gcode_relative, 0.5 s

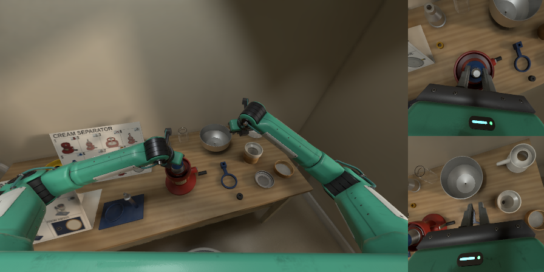R 657 -156 258, 48 8 -88, 16 -99 0, 13. L 526 132 198, 43 -13 -90, -28 -96 0, 28. Base. Camera 137 1 763, 70 0 -72, 1 -100 0

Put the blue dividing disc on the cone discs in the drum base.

T2 G91 G1 X0.1 Y0.0 Z0.4 A0.0 B0.0 C0.0 S41.9
